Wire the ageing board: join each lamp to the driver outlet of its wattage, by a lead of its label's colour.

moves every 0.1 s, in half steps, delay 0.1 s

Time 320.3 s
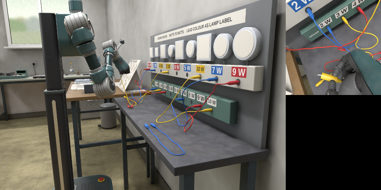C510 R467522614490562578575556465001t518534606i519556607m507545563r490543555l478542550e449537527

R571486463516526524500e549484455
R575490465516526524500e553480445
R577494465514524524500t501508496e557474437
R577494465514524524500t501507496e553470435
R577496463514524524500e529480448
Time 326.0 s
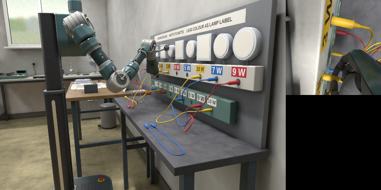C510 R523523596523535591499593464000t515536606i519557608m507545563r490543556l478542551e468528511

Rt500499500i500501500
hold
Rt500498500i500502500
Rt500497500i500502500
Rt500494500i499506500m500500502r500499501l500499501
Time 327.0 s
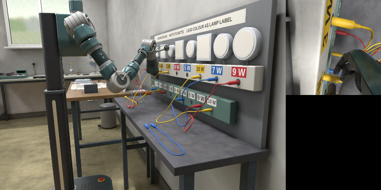C510 R523523596523535591499593464011t517528606i517565608m506544570r490541561l478540556e468529511

R496498498r500499503
R488486484498496498500r500500502
R480468472498492494500m500500501r500500501
R472442486494482484500
R464424513490472476500e544468501
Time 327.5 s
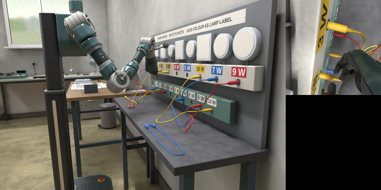C510 R521519592520536591504593463011t517529606i517566608m506543574r490540566l479539559e468528508

R451434537488464470500i500499499
R435458547487458466500
R419484551487456466500i500499500
R411502551488458466500
R403516551487458464500
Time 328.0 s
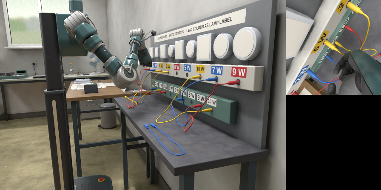C510 R506507600501542591539583461011t517529606i517565608m506543574r490540566l479539559e476522511

R399524551485458464500e504498512
R399528552485458466500e514488512
R401530551487458466500e526476514
R409538551487458466500e522480522
R419546551487458466500e512488530
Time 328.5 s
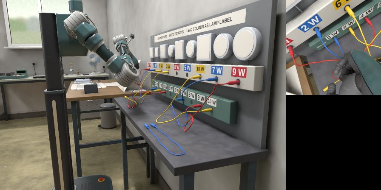C510 R480514613483556581576560475011t517529606i517565608m506543574r490540566l479539559e479520515

R435554551485458466500e508490530
R451562551485458466500e508490524
R471574548485458466500e510488516
R489586548487458466500e508492512
R507596548487458466500e502498508
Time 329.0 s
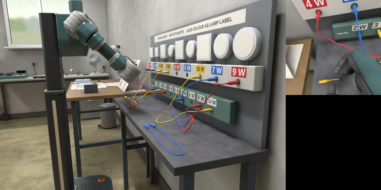C510 R464533627475573563596528506011t517529606i517565608m506543574r490540566l479539559e482517522

R517602548487458466500e502496512
R519602544488462468500e504492518
R515600540490466472500e500494522
R506584528494476480500e494502520
R500562516496486488500
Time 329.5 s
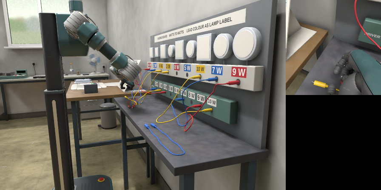C510 R467560638478586545592503539011t517529606i517565608m506543574r490540566l479539559e483515526

R498534506
R498512502
R500500502500500500500
hold
hold
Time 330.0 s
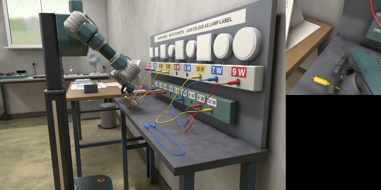C510 R467566639479588543590500543011t517529606i517565608m506543574r490540566l479539559e481517528

R498500500
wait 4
R494520510
R490538520
R488542522500502500500
R490536516e482510518
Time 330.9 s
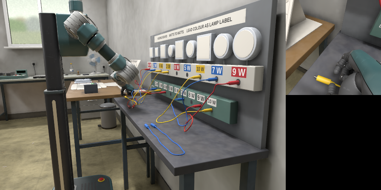C510 R466571642479588543590501543011t517529606i517565608m506543574r490540566l479539559e479518530

R492530510
R496524506
R496514502
hold
Rt500504501i500495501
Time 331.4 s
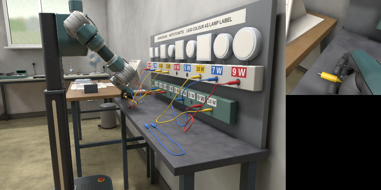C510 R465577644479587544591500542010t517529606i518565607m506543574r490540566l479539559e475520533

hold
hold
Rt500503500i501495500
Ri501495500
Rt500502500i501495500
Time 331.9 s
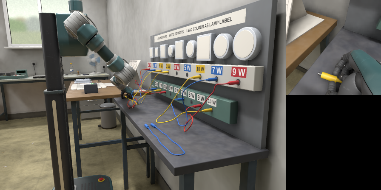C510 R466577644479587544591500542004t518533606i518560608m506543574r490540566l479539559e476520533

Rt500499500i500499500
Rt500502498i500497498m500500499r500500499
Rt500506497i501494497m500500497r500500497l500500498
Rt500508497i501492497l501500497
Rm500500497r500500497
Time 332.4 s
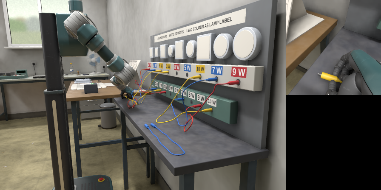C510 R466577644479588544591500542001t518534605i519557607m506543572r490540564l479539558e475520533

Ri501493497m500500497r500500497l501501497
Rm500500497r500500497
Rt500507497i501493497m500500497r500500497l500500498
Rm500500497r500500497l500500498
R498506500
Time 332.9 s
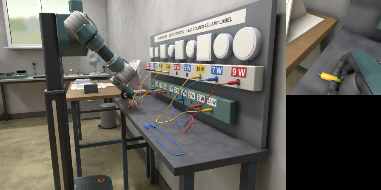C510 R465577644479587544591500542001t518534606i519557607m506544568r490540560l479540554e475520533

Rm500500497r500501498l500501498
hold
hold
R498482496t501511495i502489495m500501499r499501499l500501499
R496460488500504500500t502514493i503487493
R493450466502512502500t501513494i502488493m500501499r500501499l500501499e514496472
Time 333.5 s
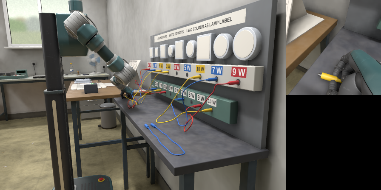C510 R465576643479588543591501542001t518535606i519557607m506544564r490541557l478541552e476520533

R489456436500522504500t501508496i502492496m500501499r500501499e507504452
R487470408500530506500e495516432
R482484394502534508500t502509495i498491495r500501499e483526420
R484492388502536510500t502511494i500490494e475526416
R488492388500538510500t502512494i501489494e473520416
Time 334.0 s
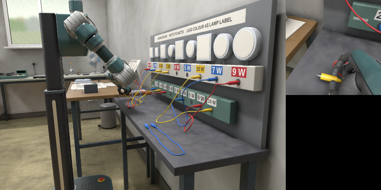C510 R463566625485586549597504522001t517534606i520556608m506545563r490542556l478542551e476523519

R496492392500538508500t502514493i502488493e473512418
R506490396500538508500t503515492i502486492e475506420
R516490398500538508500e479498420
R527490402502538508500e481492420
R537490403502538510500t502515492e485484420
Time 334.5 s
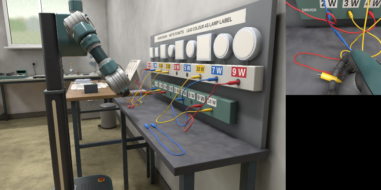C510 R464563597496585553598513488001t518535606i519556608m506545563r490543556l478542551e469526497

R547490407500538510500e489478424
R557488411500538508500e491470428
R563488413500538508500t502513493i503488493e493466430
R567490415500538508500t501509496i502492496e497462434
R569490419502536508500t501507497i501494497e499460440
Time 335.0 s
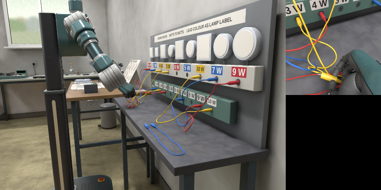C510 R478560572507584554587521455001t518535606i519556608m506545563r490543556l478542551e466519477

R573490425502536508500e499460448
R577492427500538508500e499462456
R581494431500538508500e503464466
R583494437500538508500
R587494441502538508500
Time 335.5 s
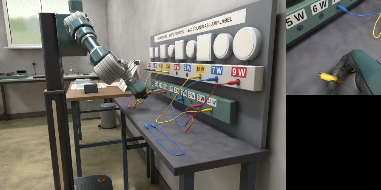C510 R499558551519584550564528429002t518534606i518556608m506545563r490543556l478542551e466509464

R591496443502536508500
R591498447500536508500
R587498457500534508500e522486508
R574498477500524506500e526492516
R556498495500516502500e522498520
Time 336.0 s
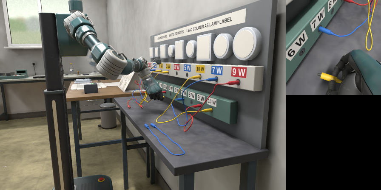C510 R524558536527586543535533412002t518534606i518556608m506545563r490543556l478542551e470504463

R528498504e512502514
R508498502500502500500
R498498500
hold
hold
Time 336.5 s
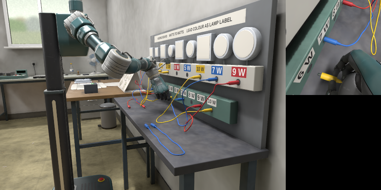C510 R532558535529586542528534410002t518534606i518556608m506545563r490543556l478542551e473504466

hold
R504498502502504494500
R512496502502508490500
R516494504502508492500
R516496506
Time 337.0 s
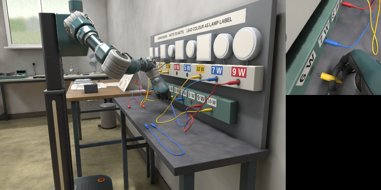C510 R534557535534584541526534410002t518534606i518556608m506545563r490543556l478542551e473505466

R512498506
R510498504500500498500
R508498504
R506498504
R506498504
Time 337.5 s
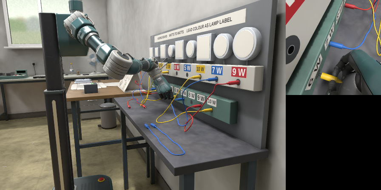C510 R538557536536584541526534409002t518534606i518556608m506545563r490543556l478542551e474505468

R508500504t501508496i502492495
R506500504t502510495i502490494
Rt502511494i502489493
Rt502513494i502488493
Rt503514493i503487492
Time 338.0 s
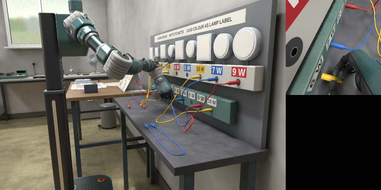C510 R538557536536584541526534409001t517535606i519556608m506545563r490543556l478542551e474506468

Rt503517490i503484489
R502498506t505523485i504478483
R504498506
R506498508t505524484i505477483
R508498508
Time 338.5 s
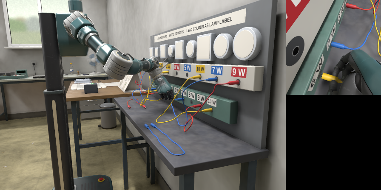C510 R539557536536584541526534409001t516535606i519557608m506545563r490543556l478542551e474506469

R510498508
R514496508
R516496508
R518496508
R520496510
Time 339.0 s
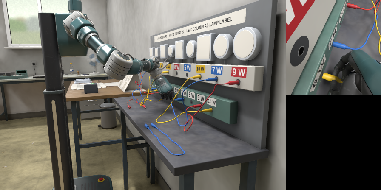C510 R539558537536584541525534409000t515536605i519557608m506545563r490543556l478542551e475506470

R520496510
R516496508
hold
hold
R506498506
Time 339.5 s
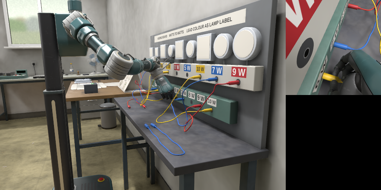C510 R540557537536584541525534409000t515536605i518557608m506545563r490543556l478542551e476506471

R498498502t504518489i504482488
R496498502t501506497i501493497
Rt499500500i499500500
Rt500499500i500501500
R500498504t500498500i500502500
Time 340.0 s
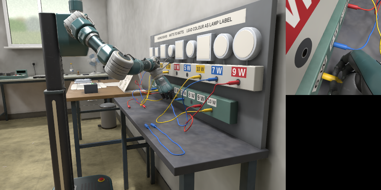C510 R540557537536584541526534409002t515535606i518558609m506545563r490543556l478542551e475506470

Rt500497500i500502499
Rt500494500i499506500m500499502r500499501l500499501
Rt501495500i499507499m500499505r500497503
Rt502498500i500504499m500500506r500498506l501498505
Ri500501500m500500506l501499504
